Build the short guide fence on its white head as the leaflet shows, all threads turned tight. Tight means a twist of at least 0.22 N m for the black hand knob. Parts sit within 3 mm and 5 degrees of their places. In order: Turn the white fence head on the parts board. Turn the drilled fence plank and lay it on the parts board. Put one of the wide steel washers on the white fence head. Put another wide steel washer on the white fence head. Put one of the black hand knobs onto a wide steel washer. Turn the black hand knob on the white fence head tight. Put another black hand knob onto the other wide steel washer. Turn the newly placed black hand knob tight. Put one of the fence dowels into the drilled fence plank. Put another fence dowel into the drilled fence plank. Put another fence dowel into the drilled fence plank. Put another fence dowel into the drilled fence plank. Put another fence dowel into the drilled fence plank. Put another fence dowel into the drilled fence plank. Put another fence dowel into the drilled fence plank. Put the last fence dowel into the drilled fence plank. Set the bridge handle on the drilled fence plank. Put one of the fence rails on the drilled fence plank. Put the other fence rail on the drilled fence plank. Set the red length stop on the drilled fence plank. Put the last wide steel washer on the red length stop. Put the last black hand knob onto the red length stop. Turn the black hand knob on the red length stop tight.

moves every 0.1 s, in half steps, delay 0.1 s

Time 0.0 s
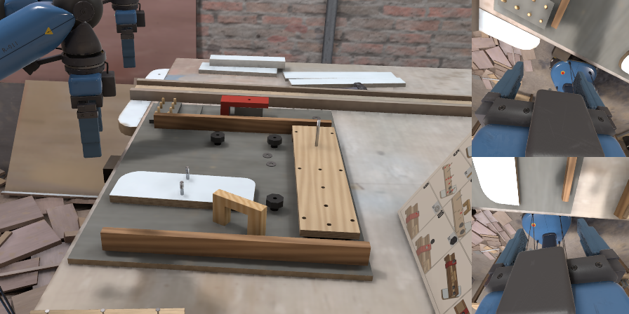C528 R437608454500600500520500402094e369573419 L431608575500600500520500402094e364567536

hold
B501502498
B505506493
B510511486
B515516479
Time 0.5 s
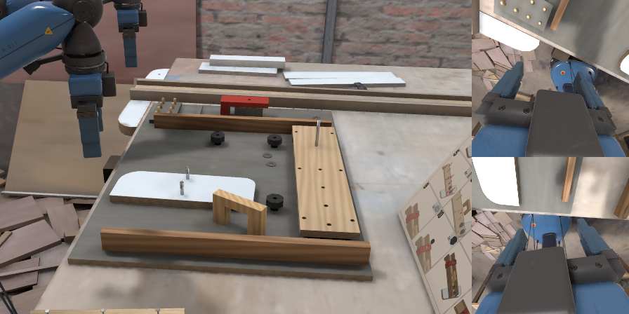C528 R438608454500600500517500401094e370573421 L436607575500600500516500401094e368567538

B519521473
B524526467
B527530461
B530532457
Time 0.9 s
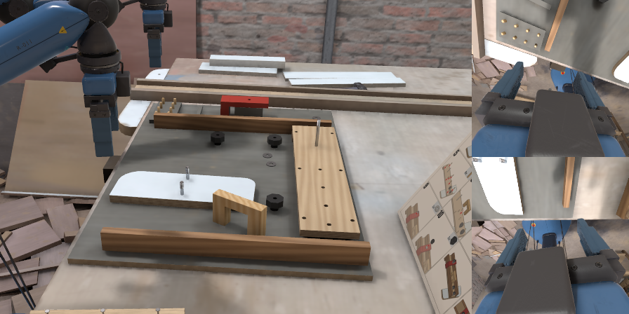C528 R445608456500600500507500400094e374573429 L455608576500600500507500400094e383567545

B533534454
B536537451
B537539449
B537539448
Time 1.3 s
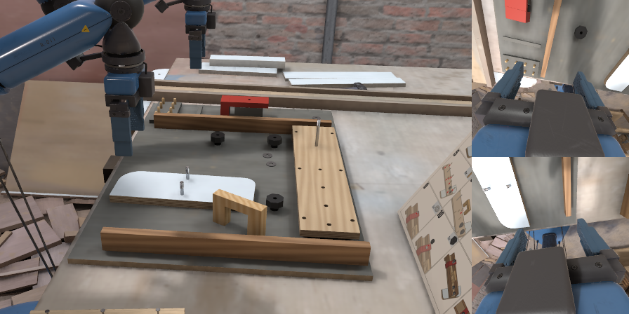C528 R458608456500600500490500400094e382573440 L487608573500600500490500400094e408567554

B536538449
B535537450
B534536452
B532534455
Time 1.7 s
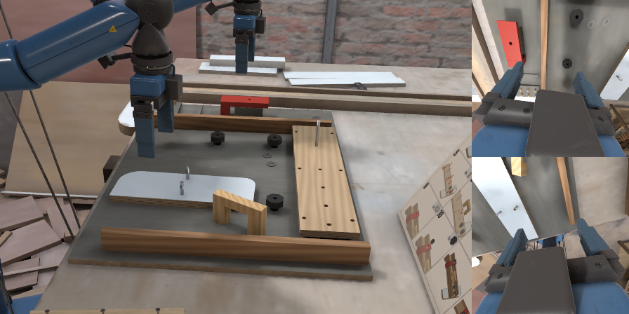C528 R467608455500600500477500403094e391573451 L512608567500600500477500403094e435567559

B529531459
B525527465
B521523470
B517518476
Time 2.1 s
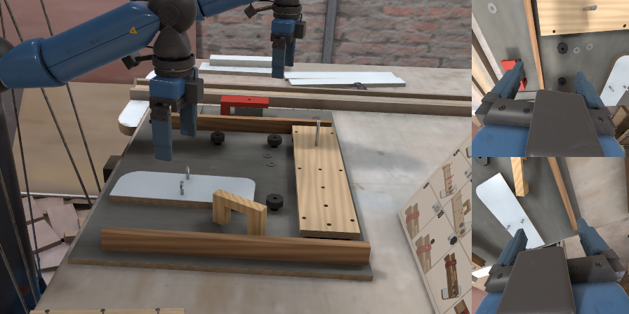C528 R475608452500600500466500406094e399573457 L533608559500600500466500406094e454567559

B512513482
R495498497 B507508489
hold
L496496499
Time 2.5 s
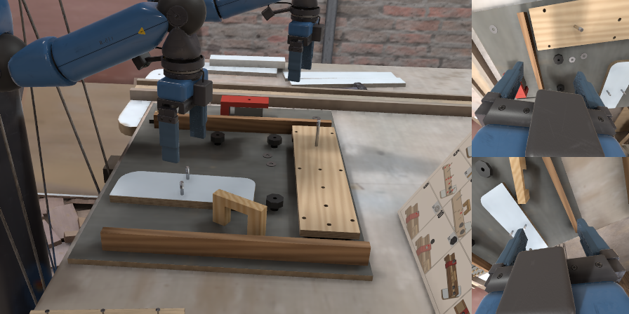C528 R477608451500600500463500407094e401573459 L539608555500600500462500407094e461567559

hold
hold
hold
hold
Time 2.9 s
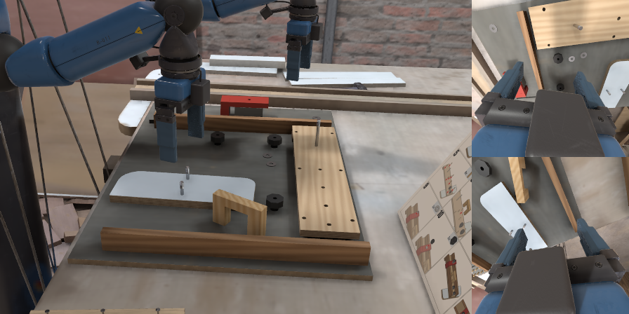C528 R477608451500600500463500407094e401573459 L538608555500600500463500407094e460567559

R499518523500496500500
R494538550500490500500
R490552570500486500500
R490562583500484500500
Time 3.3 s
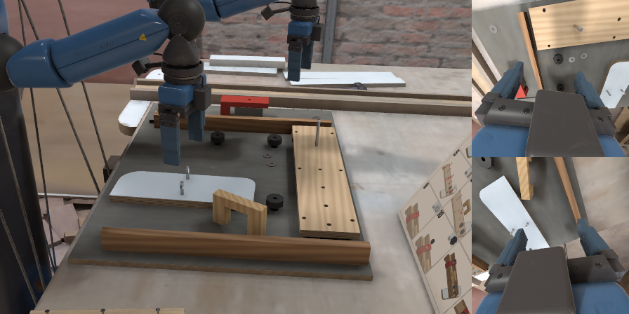C528 R476615461500600500469500405094e398574461 L538608555500600500463500407094e461567559

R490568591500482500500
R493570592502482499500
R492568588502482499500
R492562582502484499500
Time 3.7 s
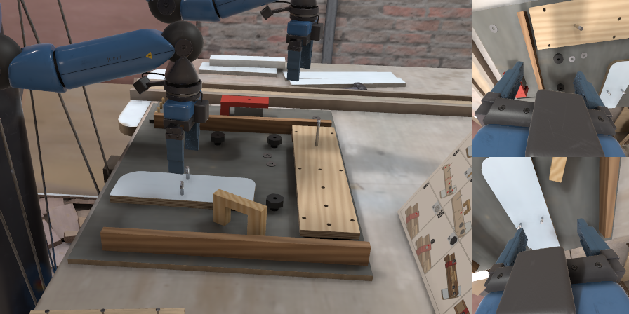C528 R474631481499600499482499402094e396574464 L538608555500600500463500407094e460567559

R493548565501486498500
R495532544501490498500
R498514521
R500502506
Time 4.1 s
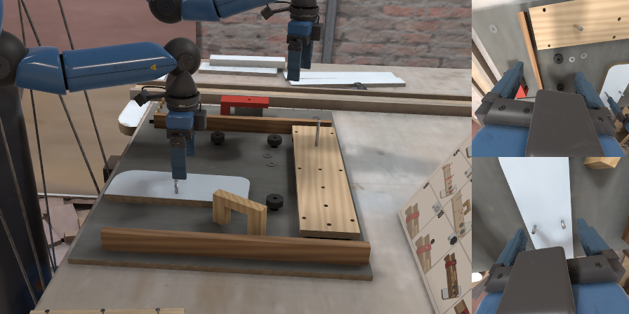C528 R473639491500600500490500401094e397574466 L538608555500600500463500407094e460567559

hold
hold
R478500509
R457500517
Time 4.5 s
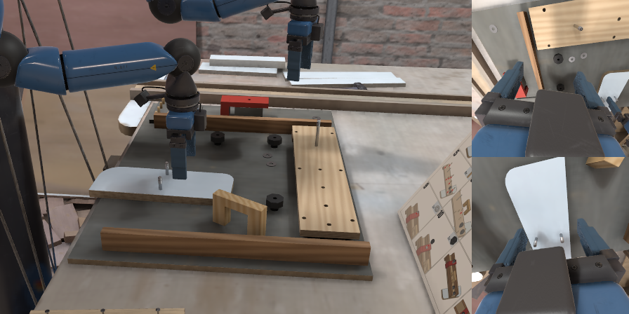C528 R470639492500600500490500401094e396574466 L538608555500600500463500407094e460567559

R453500519501500502500
R463500516
R480500508
R494500502
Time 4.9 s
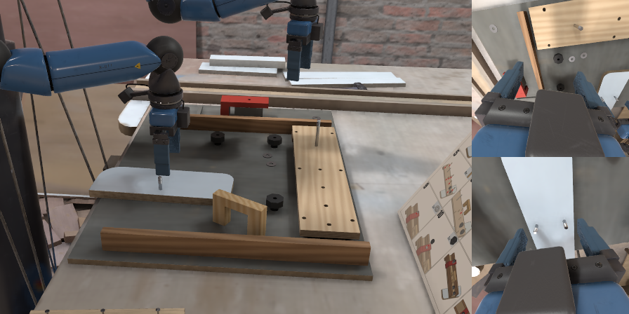C528 R464638495500600500490500401094e390575464 L538608555500600500463500407094e460567559

hold
hold
R499504502
R495510504
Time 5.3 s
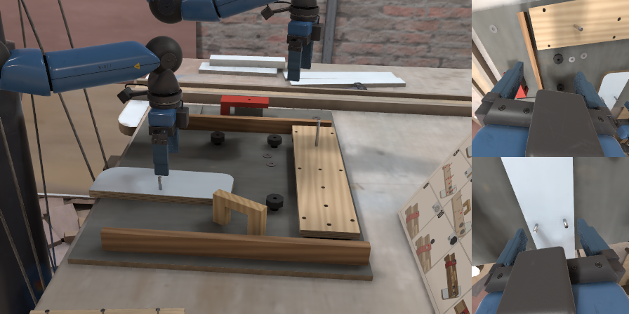C528 R464639495500600500489500401094e390575464 L538608555500600500463500407094e460567559

R495526504
R498544501
R500544500
R500536500
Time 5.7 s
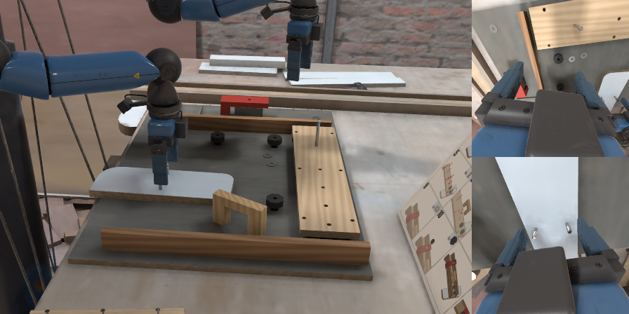C528 R463647496499600500490500401094e391575465 L538608555500600500463500407094e460567559

R500520500
R500506500499500498460
R500498500499500498460
R500498500500500500460
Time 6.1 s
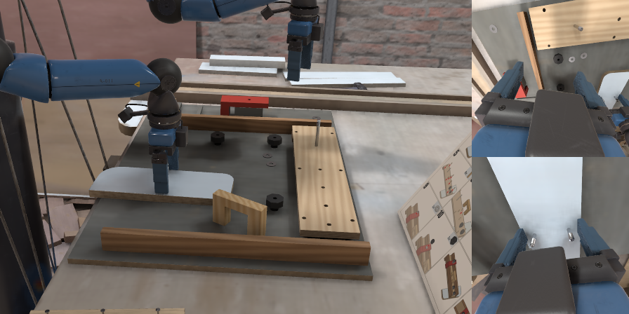C528 R463650496500600500490500401094e391575465 L538608555500600500463500407094e460567559

hold
R500500500500500500460
R500500500500500500490
R500500500500500500490
R500498500500500500490
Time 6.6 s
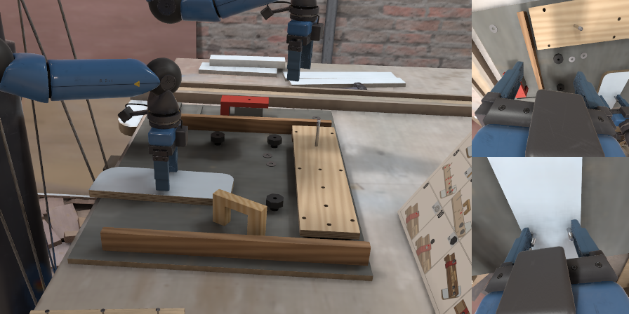C528 R463650496500600500490500401073e391575465 L538608555500600500463500407094e460567559

R500492500
R499478502500490500500
R497468503500478500500
R494474506500466500500
R490488509500456500500
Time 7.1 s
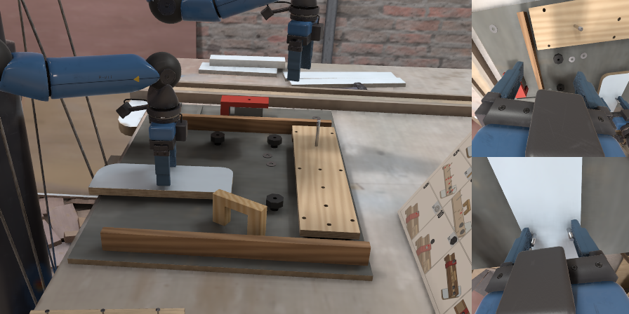C528 R463645496500600500501500400073e390575464 L538608555500600500463500407094e460567559

R490496509500452500500
R490498509500450500500
R492498509500450500500
R492498509500450500500
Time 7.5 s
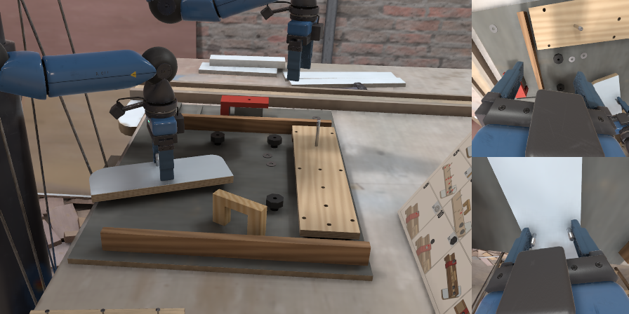C528 R460645498500600500539500408073e389575464 L538608555500600500463500407094e460567559

R490496509500450500500
R490496509500450500500
R490498509500450500500
R491498511500452500500
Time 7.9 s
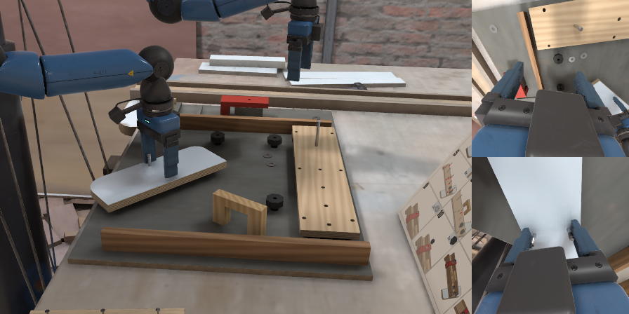C528 R459645500500600500572500430073e388575464 L538608555500600500463500407094e460567559

R492496509500452500500
R492496509500450500500
R490498509500450500500
R490500509500450500500
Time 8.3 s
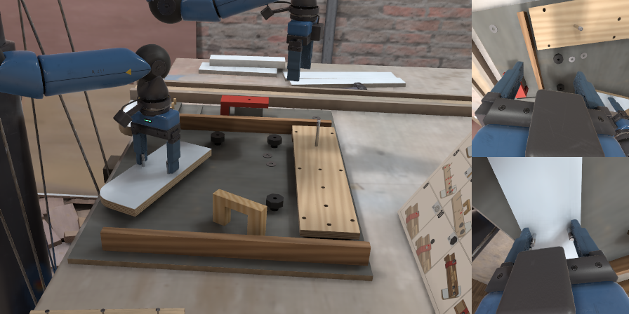C528 R457645502500600500593500463073e387575464 L538608555500600500463500407094e460567559

R492514507500458500500
R494526506500468500500
R497522503500482500500
R498510501
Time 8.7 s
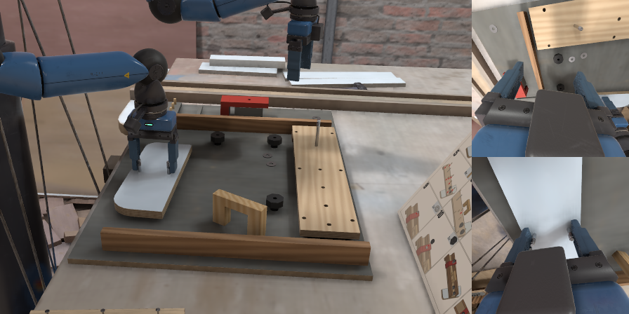C528 R455649504500600500600500492073e387575464 L538608555500600500463500407094e460567559

hold
R500498500500500500500
hold
hold
R500502500500498500517
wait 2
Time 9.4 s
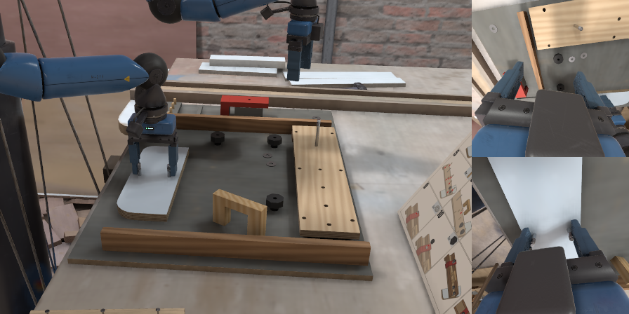C528 R455650504500600500600500493073e388575464 L538608555500600500463500407094e460567559

hold
R498500501
hold
R500484500
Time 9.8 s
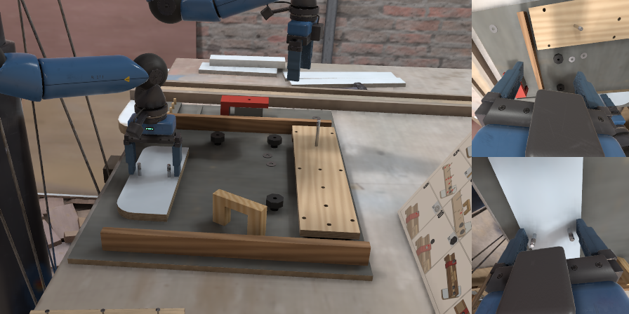C528 R455649504500600500600500493090e387575464 L538608555500600500463500407094e460567559

R500456500
R500432494
R503422482
R506420471
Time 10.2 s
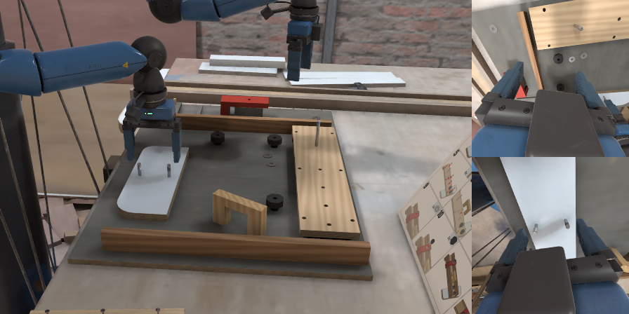C528 R456636502500600500600500494090e386575463 L538608555500600500463500407094e460567559

R507422462
R505434463
R504454472
R504474484
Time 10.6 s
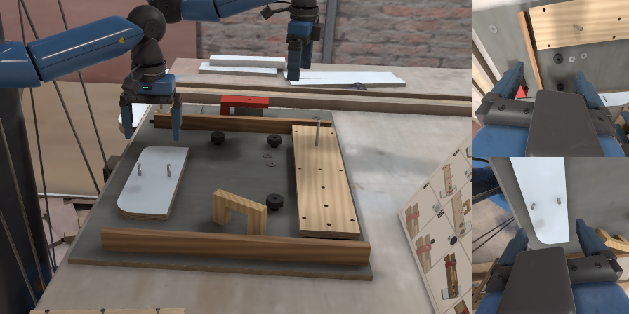C528 R457622495500600501600500494090e385575462 L538608555500600500463500407094e460567559

R502488493
hold
R500500500
hold
R500504500 L500504500
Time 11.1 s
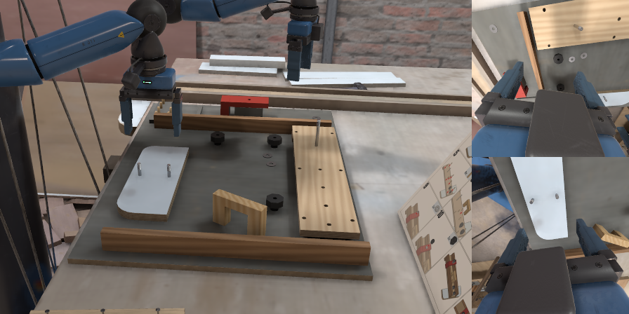C528 R457621494500600500600500493090e385575462 L538608555500600500463500407094e460567559

R500514500e500514500 L500514500e500514500
R500530500e500532500 L498530501e500532500
R500542500e500542500 L498542501e500542500
R500550500e500542500 L500550500e498542501
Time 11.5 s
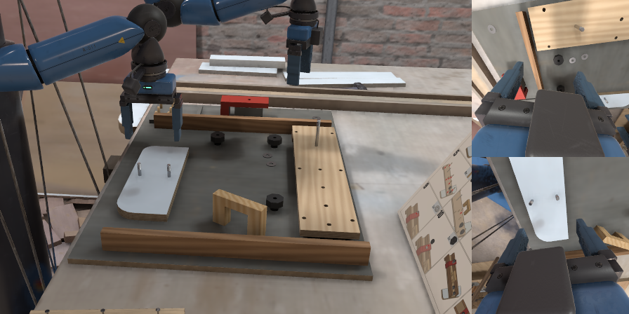C528 R457626494500600500600500493090e385581462 L538613555500600500463500407094e460573559

R500550500e500540500 L502548499e500540500
R498540501e500540500 L500540500e500540500
R500536500e500540500 L500536500e500540500
R500538500e500540500 L498538501e500540500
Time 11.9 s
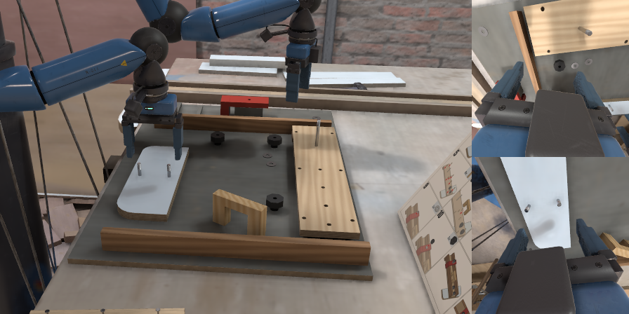C528 R457636494500600500600500493090e385590462 L538623555500600500463500407094e460582559

R500538500e500540500 L500538500e500540500
R500536500e500540500 L500536500e500540500
R500526500e502540501 L500526500e502540499
R500512500 L500512500
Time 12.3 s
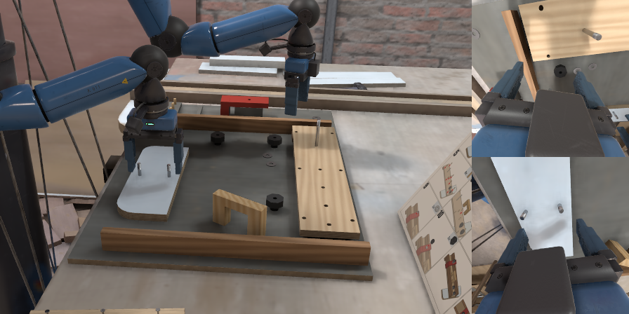C528 R457645494500600500600500493090e385599462 L538632555500600500463500407094e460591559

hold
hold
hold
hold
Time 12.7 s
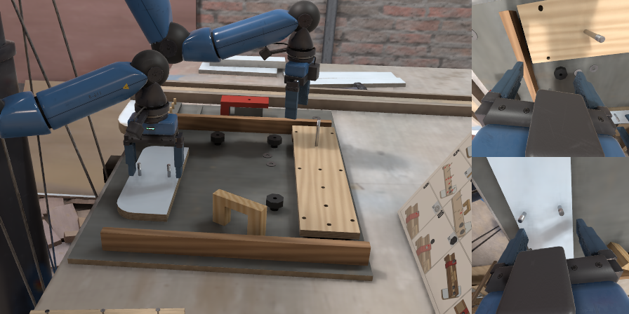C528 R457645494500600500600500493090e385600462 L538632555500600500463500407094e460591559

R498472513503500495500 L513492475500490500480
R497440526507500489500 L528482449500478500460
R498418534510500484500 L538474432500468500460
R498410540509500483500 L544470424500464500460
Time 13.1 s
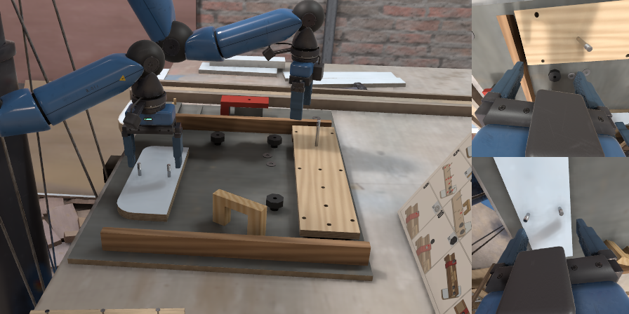C528 R457636498506600504600494493090e384600462 L542630548500600500473500404092e466588555

R498424534508500485500 L537474436500472500460
R499448523505500490500 L524484457499480498460
R500474513503500497500 L511492480
R500492506502500499500 L503496495498498501500
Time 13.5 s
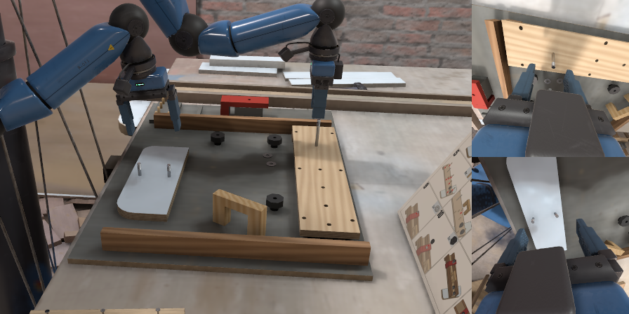C528 R457622504516598509599485493090e386600463 L549625536500600500493500400054e473584551

hold
L500500500500500500500
hold
hold
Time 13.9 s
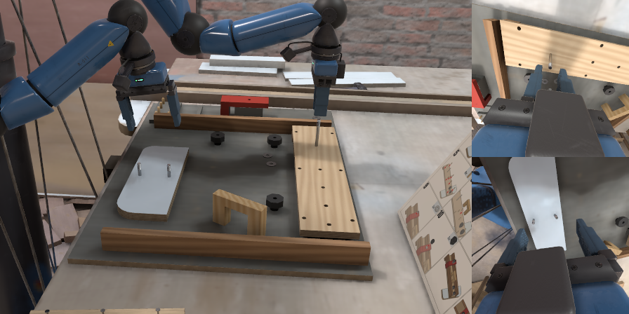C528 R457622505516598509599485493090e386600463 L550625536500600500493500400030e473583551

hold
hold
L499534502
L501566502
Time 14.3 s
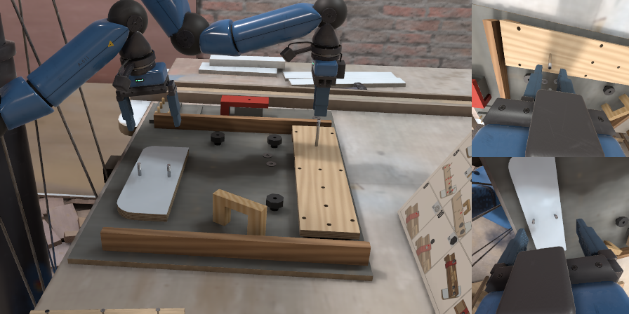C528 R457622505516598509599485493090e386600463 L550628536500600500493500400030e472584551

L500572500
L500564500
L500556500
L500544500
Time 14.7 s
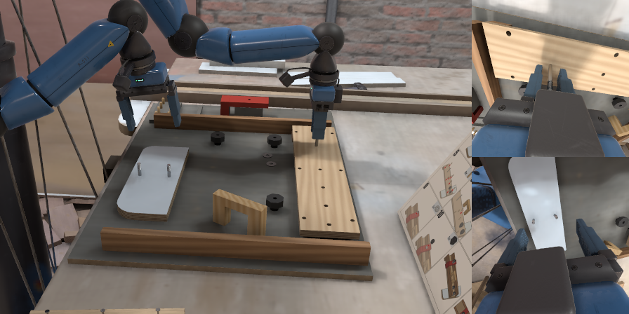C528 R457622505516598509599485493090e386600463 L550643536499600500493500400030e471584551

L500524500
hold
L500500500
L500500500500500500470
hold
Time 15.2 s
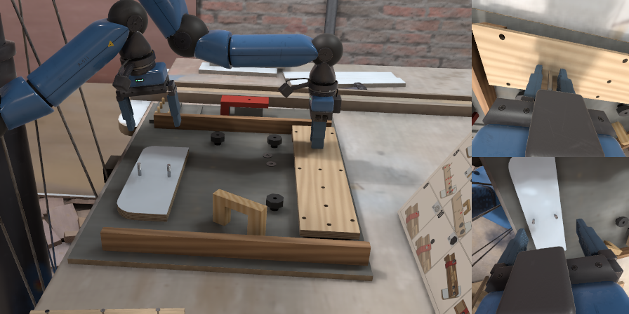C528 R457622505516598509599485493090e386600463 L550646536500600500493500400030e471584551

hold
hold
hold
hold
